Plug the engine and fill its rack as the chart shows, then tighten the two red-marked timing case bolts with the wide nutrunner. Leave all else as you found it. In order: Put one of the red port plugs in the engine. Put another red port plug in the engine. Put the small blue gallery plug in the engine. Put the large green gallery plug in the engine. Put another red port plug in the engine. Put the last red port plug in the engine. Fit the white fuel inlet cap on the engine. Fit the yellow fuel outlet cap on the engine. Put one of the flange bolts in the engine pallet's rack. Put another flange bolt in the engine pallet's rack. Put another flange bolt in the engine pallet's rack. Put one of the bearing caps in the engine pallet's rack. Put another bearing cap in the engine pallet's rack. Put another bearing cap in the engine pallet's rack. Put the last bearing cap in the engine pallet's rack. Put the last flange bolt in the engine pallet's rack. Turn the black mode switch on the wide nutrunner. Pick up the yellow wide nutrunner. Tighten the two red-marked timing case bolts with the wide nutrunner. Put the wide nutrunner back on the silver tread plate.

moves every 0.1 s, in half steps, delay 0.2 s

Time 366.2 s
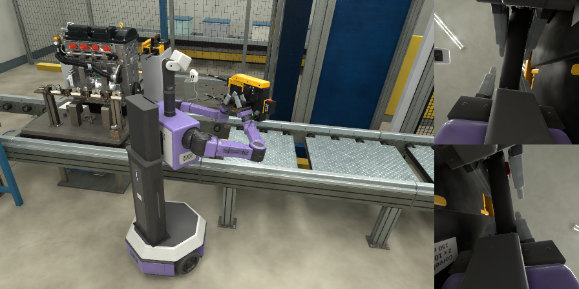C531 R538673705461420546429494430037e564706600 L529673712527411462570491571045e427710740

B512501582
B512501579
B511501576
B510501572
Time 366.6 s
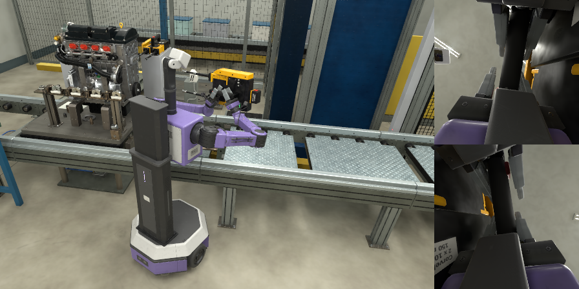C531 R520673728452420537446494416037e567706626 L509673732534411469553491584045e407710739

B509500566
R488460481 B508500561
L495484481 B508500555
B507500550
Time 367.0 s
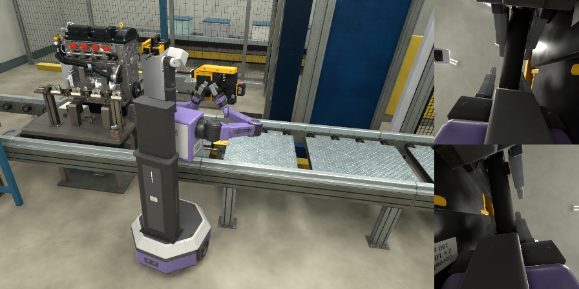C531 R495673748445420525466494406037e564705662 L484673750540411478532491594045e381710732

L497484482 B506500544
B505500538
B505500530
B504500523
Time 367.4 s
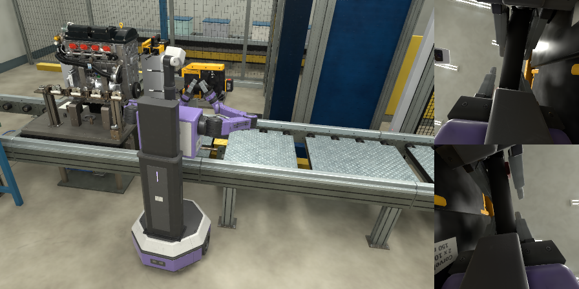C531 R479673757442420517480494402037e559705681 L467673757543411484519491598045e368710726

B503500517
R495462481 L503484480 B501500510
hold
L501484479
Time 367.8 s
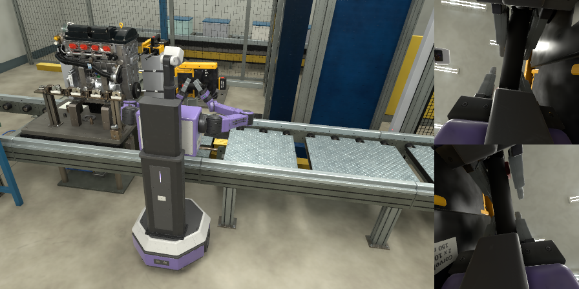C531 R471673760441420513486494401037e556705688 L459673760544411486512491599045e363710723

hold
hold
hold
hold
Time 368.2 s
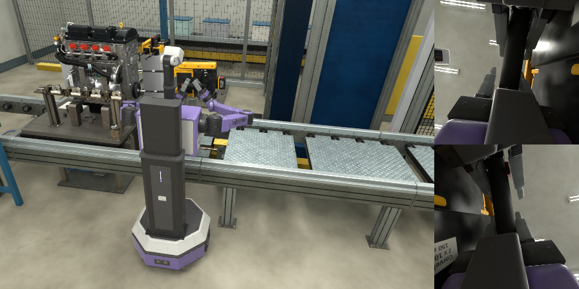C531 R471673760441420513486494401037e557705688 L460673759544411486512491599045e364710723

L497484482
hold
hold
R486468489508500498500 L491486485509500501500
R480464487514500500500 L484480483515502502500
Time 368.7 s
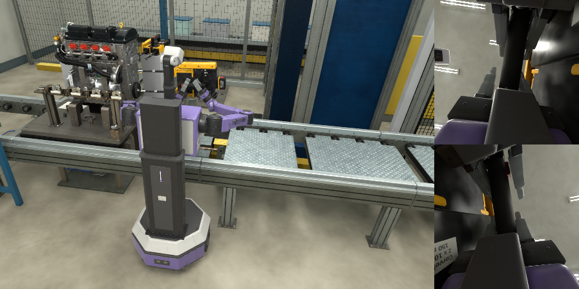C531 R471673760441420513486494401037e557705688 L459673760544411486512491599045e364710723

R469460490526502500500 L472474485524502503500
R459454494542502497500 L463468487536504503500
R454452495545502495500 L459468491536504503500
R454456495544504494500 L458474495528504503500
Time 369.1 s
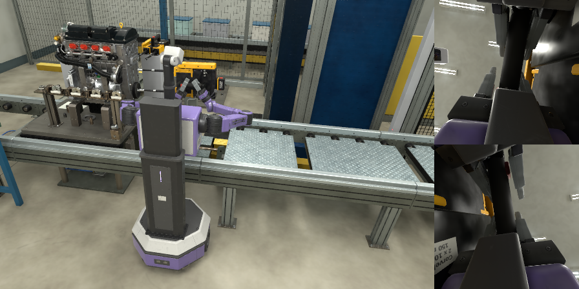C531 R469672761443419513486494401037e556706689 L457672760546412486513491599045e361710723

R459460494536504494500 L461480495
R465466492 L468484492
R472466488 L475486487
R479466485 L482486484
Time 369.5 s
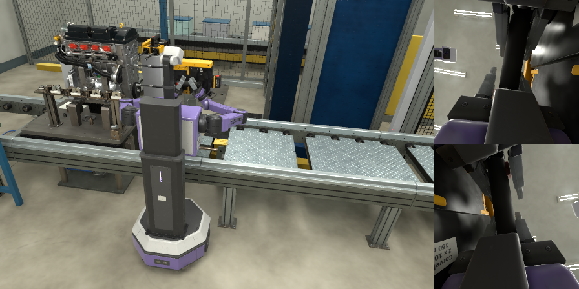C531 R462671763445417504486505401037e547707696 L450670762548415477514481597044e359707722

R486466484 L489484484
L494484482
hold
L497484482509502501500
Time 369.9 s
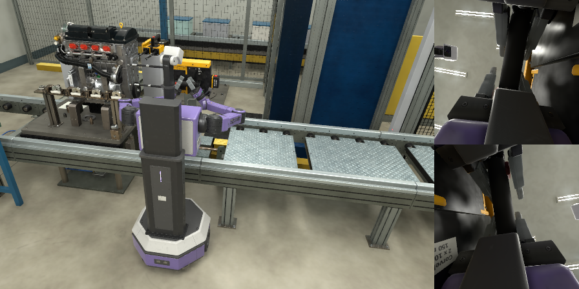C531 R460671763445417504486505401037e545708697 L448671763548415477514481597044e357707722

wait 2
R493466484 L496486483
R491468488523504493500 L494488487
R486472492 L489490491506504501500
R482472496521504492500 L483492494
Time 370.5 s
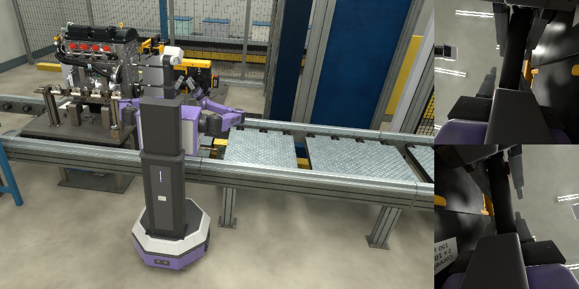C531 R460671763445417504486505401037e545708697 L448671763548415477514481597044e357707722

R478470494 L481490493
R477468491 L480488490507502500500
R480466487 L482486487
R483466485 L484486483
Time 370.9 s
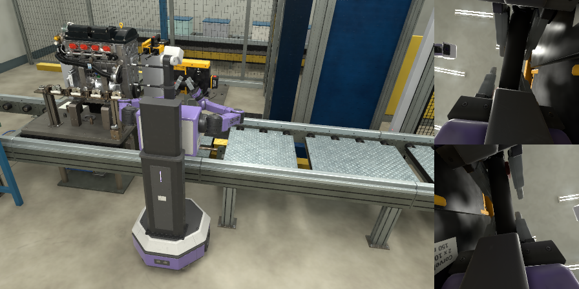C531 R457672765445417505485504401037e542709698 L446672765548415477515483597044e356707721

R487464483
R492464483
hold
hold
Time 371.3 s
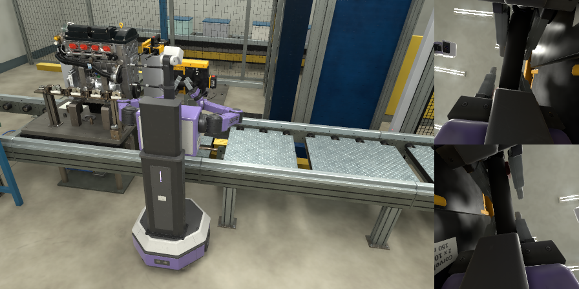C531 R455672765445417505485503401037e541709699 L444672765548415478515483597044e355707721

R496464483523502493500
R493464484 L497486482
R491466485 L492486483
R486466484 L489486484508502503500
R483464485 L486484484
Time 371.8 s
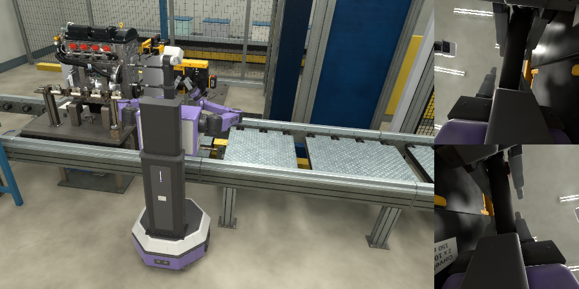C531 R455672766445417506485503401037e541709699 L443672765548415478515483597044e355708720

R483464485 L484484483
R484464483 L487484483
R487464483 L490484482
hold
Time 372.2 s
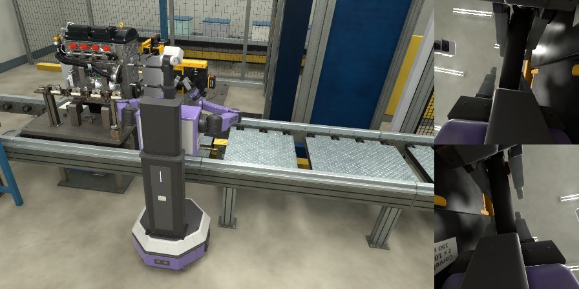C531 R453672766445416506486502401037e540709700 L441672766548415479515484598044e353707720

hold
hold
hold
hold
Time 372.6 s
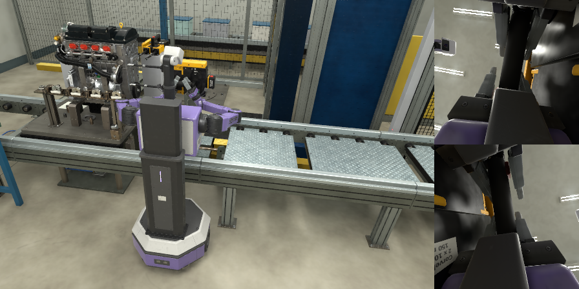C531 R452672766445416506485502401037e539709700 L441672765548415478515484598044e353707720

hold
R493466489 L496488488
R495468492 L498488492
R494464487 L497484486
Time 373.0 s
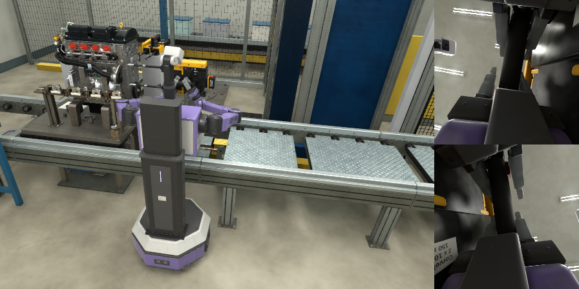C531 R452672766445416506485503401037e539709700 L441672766548415478515484598044e353707720

R494460480 L497482479
R491464473 L494486472
R491472473 L494492472
R492476486 L495496485
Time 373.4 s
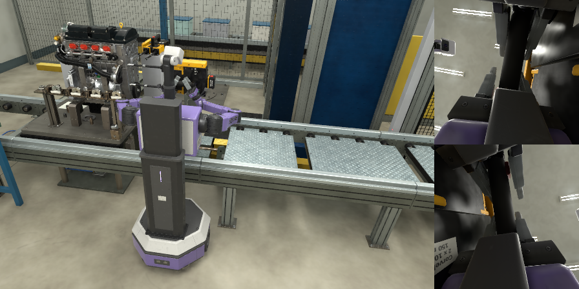C531 R453672766445417506485502401037e539709700 L441672766548415478515484598045e353707720

R495474497 L498494496
R495460497 L498482496
R492450486 L495472485
R489452472 L494474472
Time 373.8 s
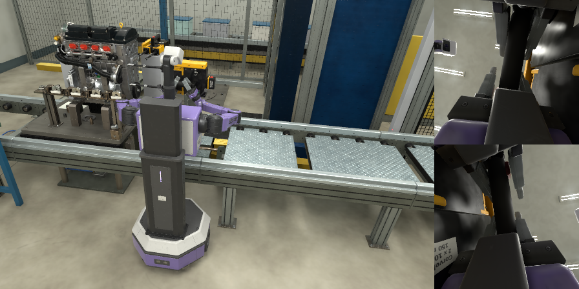C531 R453673767446416505486503401037e538710700 L441673766549415478515484598045e353708720

R489464465 L492486464
R491478476 L496500476
R494484494 L498504492
R495468504 L499490502
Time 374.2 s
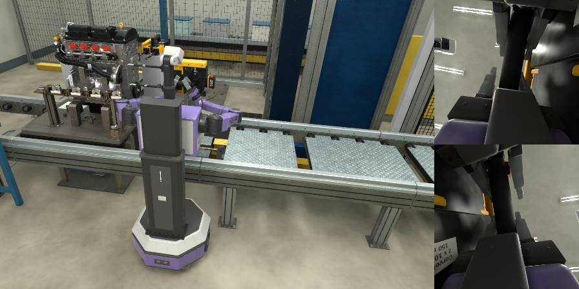C531 R452672765445417507484502401037e540709700 L441671765547415478516484597044e353708720

R496450500 L498472499
R489444479 L495468478
R489452460 L492474460
R490474463 L493496463
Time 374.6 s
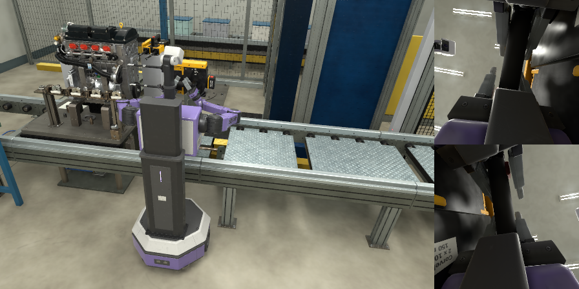C531 R453672767445417505487503401037e538709701 L441671767548415479514484598045e354708720

R492490479 L496512476
R494482491526500492500 L497504489
R493466496 L497488493
R492454490 L495478490
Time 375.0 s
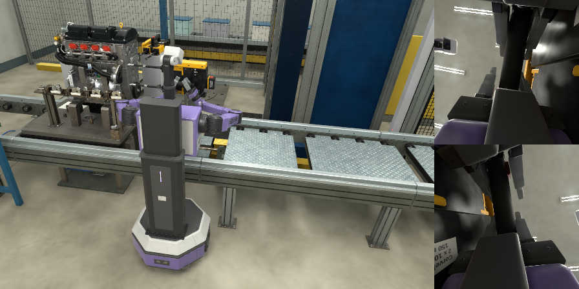C531 R453674765447416506484503401037e539711700 L441673765548415478515483597045e353708719

hold
hold
hold
hold
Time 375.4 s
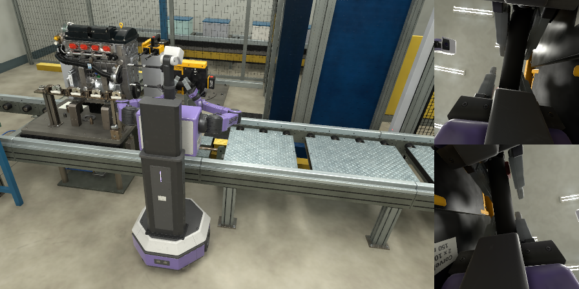C531 R452673766446416506485502401037e539710700 L441672765547414478515483597045e353708720

hold
hold
hold
R492462486 L498486485
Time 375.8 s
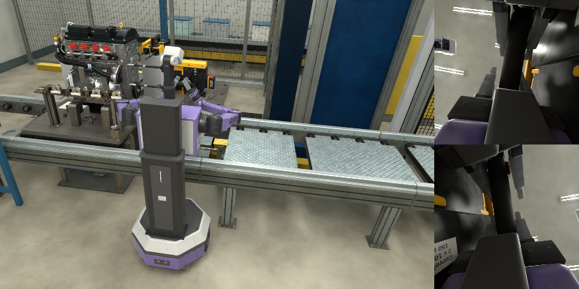C531 R452673766446416506485502401037e539710700 L441672766547414478515483597045e353708720

R494460487 L498484487
R494458482 L497480482
R493456477 L496478476
R491462473 L495484474
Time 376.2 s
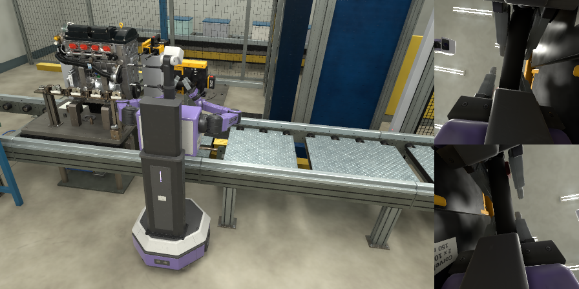C531 R453672767445416506486502401037e539709700 L441672766547414479515484598045e354708720

R491470476 L494492475510502504500
R493474484 L498496485
R494470494 L500492493
R494458494 L498482492
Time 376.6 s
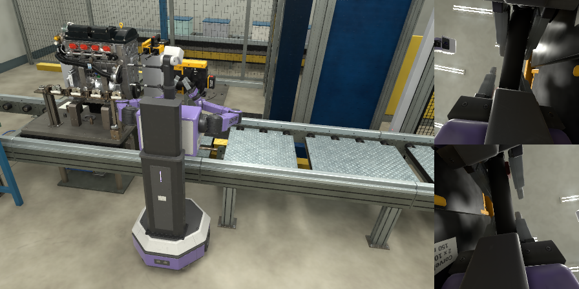C531 R452673765446416507484502401037e540710700 L441672765547414478516484597045e353708720

R492450486 L498474485
R491454473 L494476472
R491464466 L495486466
R491476476 L496498476
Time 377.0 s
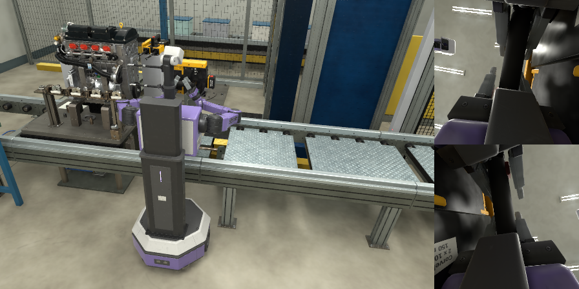C531 R453672766445417506485502401037e539709700 L441671766546414479515484598045e354708720

R495480492 L499502490
R496466500 L499490497
R495450497 L499474494
R492446479 L495470478
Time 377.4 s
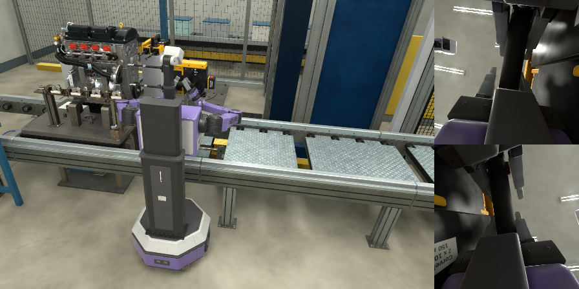C531 R453673766446416506485502401037e539710700 L441672766547415478515484597045e354708720

R488452462 L493476463
R491472466 L494494464
R494486480 L497508479
R497478501 L501500498
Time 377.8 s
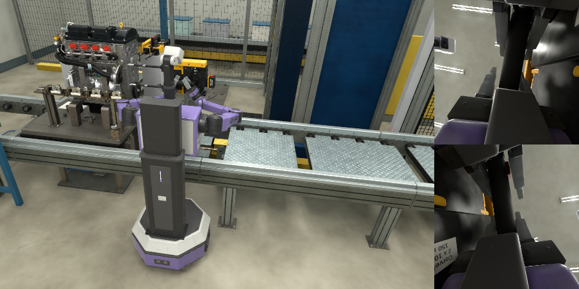C531 R452671765445417507484502401037e540709699 L441671764546414478516484597044e353708720

R496460510 L500484507
R494444491 L498468492
R489440468 L494464468
R488460455 L494484456
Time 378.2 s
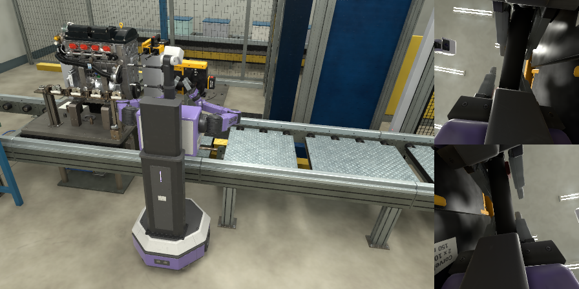C531 R453673767446416505486503401037e538710700 L441672767547415479515484598045e354708720

R490482463 L495504462
R495486490 L498510487
R499478513 L501502510
R496464507 L500486504
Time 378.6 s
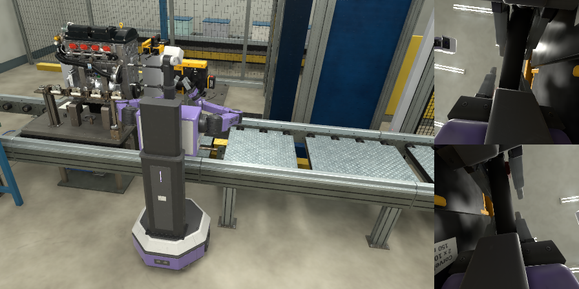C531 R452673764446416507484503401037e540710699 L441672764547414478516483597045e353709719

R493454484 L498478485
R493452470 L497476470
hold
hold
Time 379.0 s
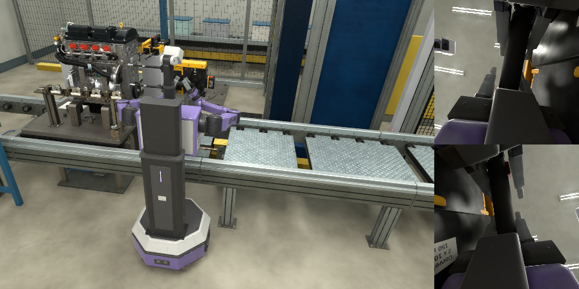C531 R452673767446416505486503401037e537710701 L440672767547414479515484598044e354708720

hold
hold
hold
hold
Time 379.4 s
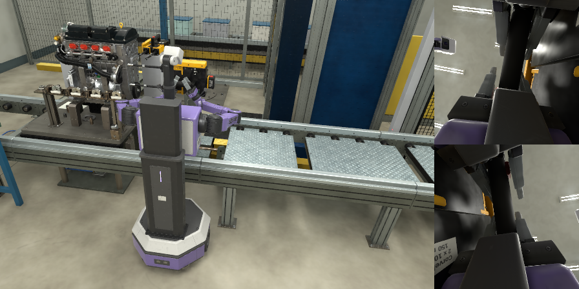C531 R452673766446416506486503401037e539710700 L440672766547414479515484598044e353708720

R495462481
hold
hold
R494462482 L497486482
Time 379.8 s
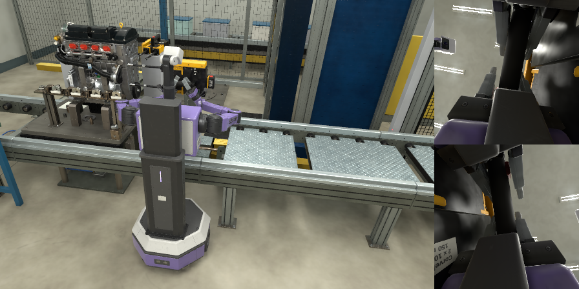C531 R452672766446416506485503401037e539710700 L440672766547414479515484598044e353708720

R490462482 L495486481
R487462483 L493486481
R484462483 L488486481
R483462482 L487486483
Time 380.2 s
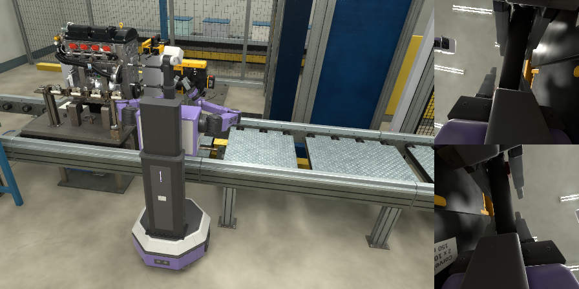C531 R451672766445416506485503401037e538710700 L440672766547414479515484598044e353708719

R480462483 L486486482
R480462483e484480511 L486486482
R482462484e484482511 L486486482510500504460
R484464483e488480509 L491482485509500505460
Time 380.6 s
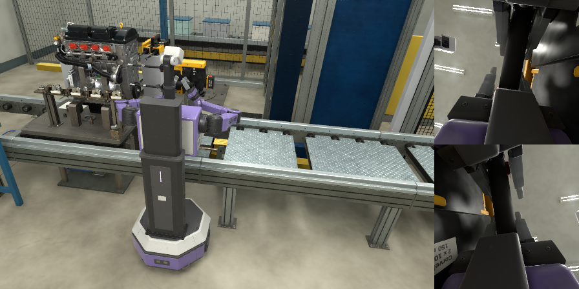C531 R450672766445416506485503401037e538710700 L439671765546414478515484597044e352708719

R486466484e488480509 L493480484506500506460
R486468484e488480509 L494478487501500506500
R486470484e488480509 L496476488501500506500
R486472484e488480509 L497476482504502505461
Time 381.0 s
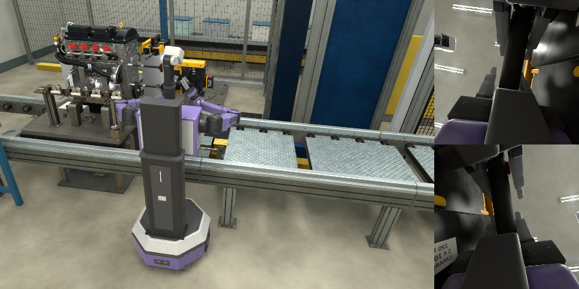C531 R450672766445417506485503401037e537710701 L438671766547414480515486598039e351708719

Re486478510 L497478479507502504500
R490474486e488482509 L498478480
Re489482510
Re489476510
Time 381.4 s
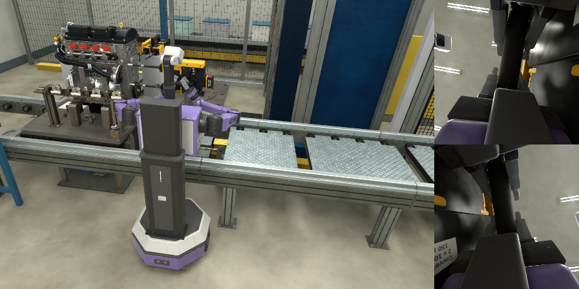C531 R449672766446416506485503401037e537711701 L438671766548414483515488598038e350708718

Re489476510
Re491476511 L497476479
Re488482509
Re492478509
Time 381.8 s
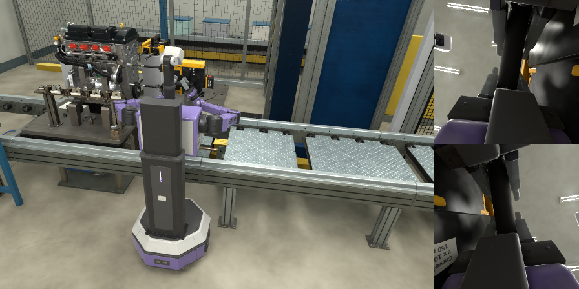C531 R449672766446416506485503401037e537711701 L438671767547414483515489598038e350708718

Re493478507
Re494476510
R490472486e493474507
Re494474510
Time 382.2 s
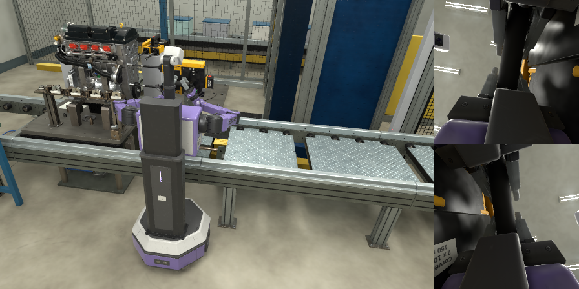C531 R449672766446416506485503401037e537711701 L438671767547413484514489598038e350708718

Re495474509
Re495476509
Re495474509
Re492474509
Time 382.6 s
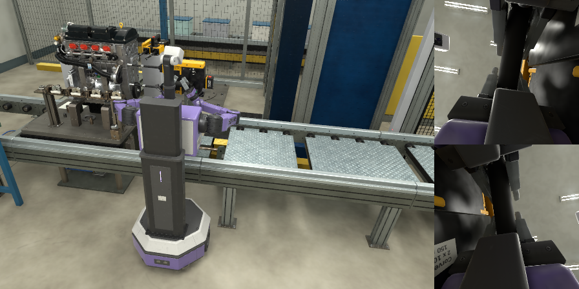C531 R449672766446416506485502401037e536711701 L438671767547413484514490598038e350708718

Re495478509
Re495480509
Re496480507
Re496480507
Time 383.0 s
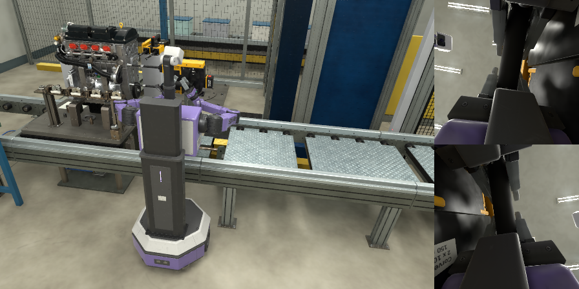C531 R449672766446416504485505401037e536711701 L438671766547413482514488598038e350708718

Re494480506
Re494480506
Re491482506
Re493478507
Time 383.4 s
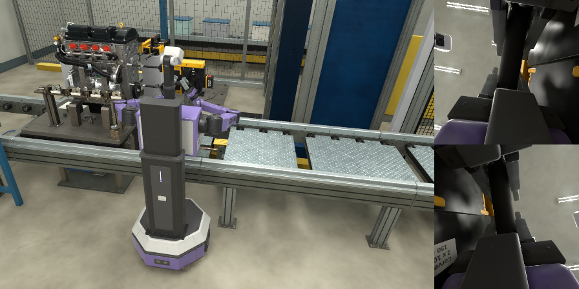C531 R449672766446416506485503401037e537711701 L438671767547414484515490598038e350708718

Re493478507
Re492476509
Re494476510
Re494476510
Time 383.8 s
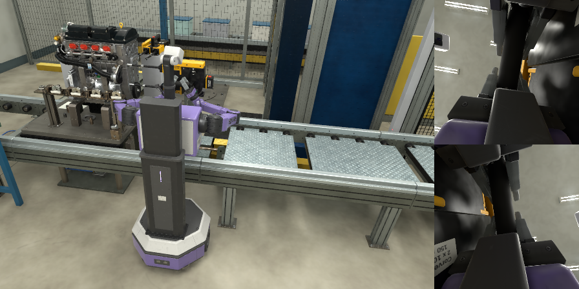C531 R449672766446416506485503401037e537711701 L438671767548413484515490598038e350708718

Re495476509
Re495476509
Re494476510
Re494476510
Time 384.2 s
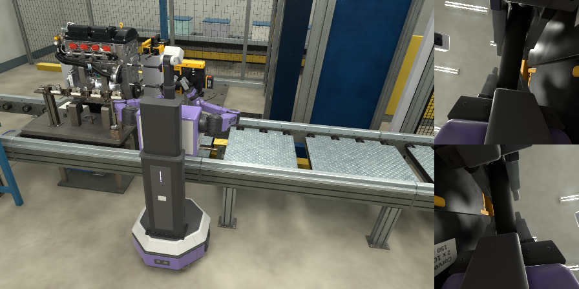C531 R449672766446416506485503401037e537711701 L438671767548414484515490598038e350708718

Re494476510
Re494476510
Re494476510
Re494476510
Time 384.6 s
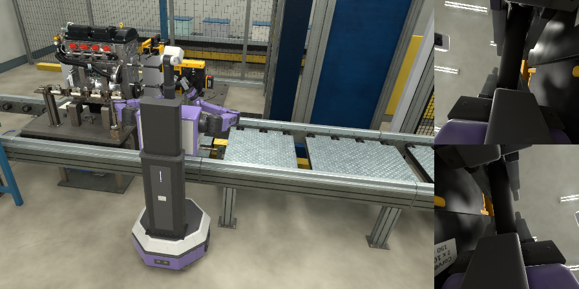C531 R449672766446416506485503401037e537711701 L438671767548414484515490598038e350708718

Re494476510
Re494476510 L498478477512502503510
R492468486e493476507 L498480477515502502505
R492466483e492474509 L496484476517502503500
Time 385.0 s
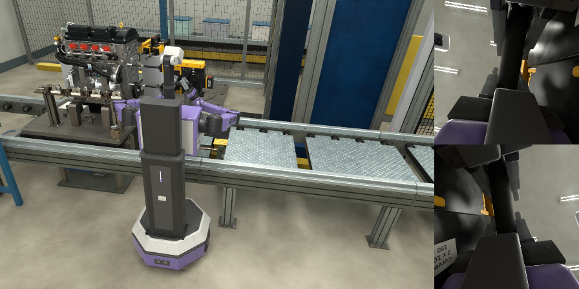C531 R449672766446416506485503401037e537711701 L438671767548414484515490598038e350708718

R494464482e496474507 L498486477518500504500
R495462481e499470506 L500488477518500504500
R502462482e502472504 L505488477
R507464481e506470501 L513488480
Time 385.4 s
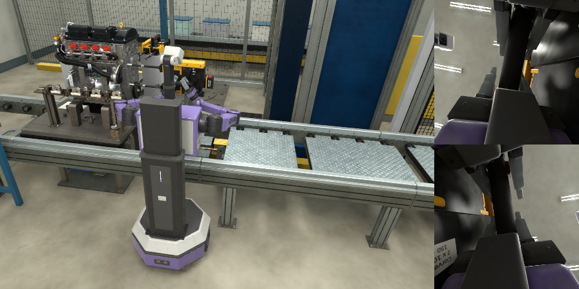C531 R449672766446416506485502401037e537711701 L438671766546414479516485598044e351708719

R514464481e510472499 L519488481
R520464479e514472497 L525488478
R528464477e520470494 L534488476
R534462476e525472490 L539486475511498505500
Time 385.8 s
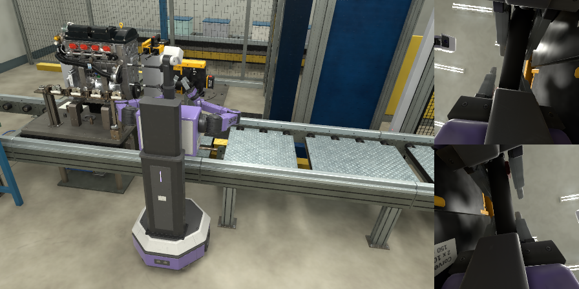C531 R451672766446416506485503401037e538711700 L439671765546414479516484597044e353708719

R538462472525502487500e532468487 L544486471512498503500
R543460468524502484500e539466482 L549486467512498500500
R551458463525502483500e549460474 L555484461512498500500
R556458459525502483500e551460471 L561484458511498497500
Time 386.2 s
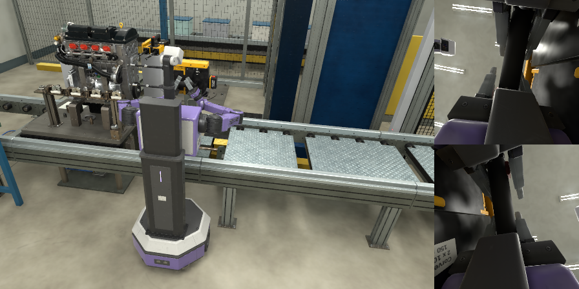C531 R458672764445417506486503401037e544710697 L446671764545413479515484598044e357709721

R556456459525500483500e549458469 L559484459
R549458462525500483500e542464474 L553484460510498499500e539492513
R537458467e530468481 L541484464512498500500e530490509
R524460473e520472487 L528486470e521484508
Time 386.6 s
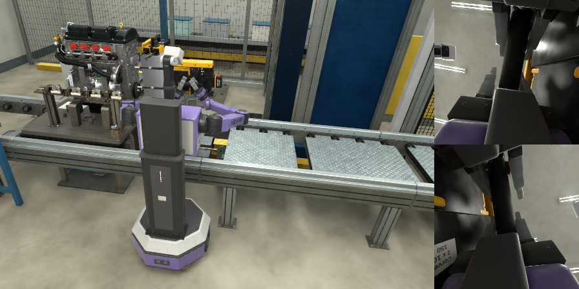C531 R466671761442419505486503401037e550708693 L454671761542412479514483598044e362710723

R510462476525502487500e510474495
R503464480e502480501 L505488480
Re500478504 L502488482
Re499478506
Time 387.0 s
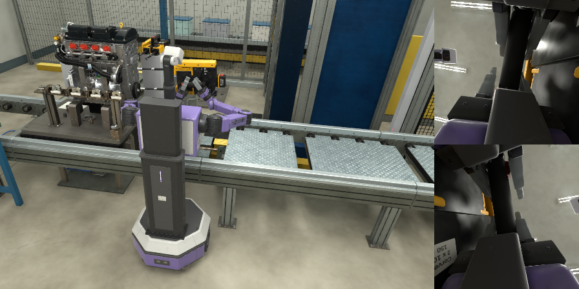C531 R471670759440420504487504401037e555706689 L459670759540411479512482598044e366710724

Re499478506
Re499478506
Re499476506
Re499476506
Re499476506
Re497476508 B499500497
Re497476508 B499500491
